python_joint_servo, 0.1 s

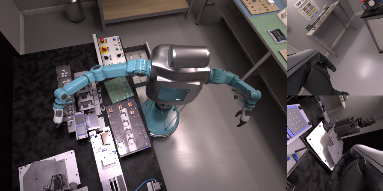R joints 0 68 32 63 78 -53 -64, 416 -762 388, 18 -45 -88, 97 23 9, 0, tips 18 39 106, 19 52 108, 7 45 63. L joints -28 36 67 139 71 -92 -2, 265 465 412, 0 0 -100, -100 -1 0, 39, tips 15 -10 124, 15 -84 125, 6 -44 74. Torso joints 309. Base. Camera 763 -221 1634, -45 1 -89, -9 99 6
right.servo_j([-0.007, 1.179, 0.556, 1.106, 1.368, -0.927, -1.115])
right.gripper.move(0.000)
right.move_thumb(0.018, 0.039, 0.106)
right.move_index(0.019, 0.052, 0.108)
right.move_middle(0.007, 0.045, 0.063)
left.servo_j([-0.495, 0.628, 1.169, 2.424, 1.243, -1.614, -0.040])
left.gripper.move(0.039)
left.move_thumb(0.015, -0.010, 0.124)
left.move_index(0.015, -0.084, 0.125)
left.move_middle(0.006, -0.044, 0.074)
torso.move(0.309)
base.move(0.000, 0.000, 0.000)

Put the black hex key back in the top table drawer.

right.servo_j([-0.083, 1.181, 0.677, 1.172, 1.382, -1.025, -1.122])
right.move_thumb(0.017, 0.046, 0.103)
right.move_index(0.022, 0.040, 0.098)
left.servo_j([-0.496, 0.628, 1.170, 2.424, 1.244, -1.613, -0.042])
left.move_thumb(0.014, -0.009, 0.124)
left.move_index(0.015, -0.083, 0.125)
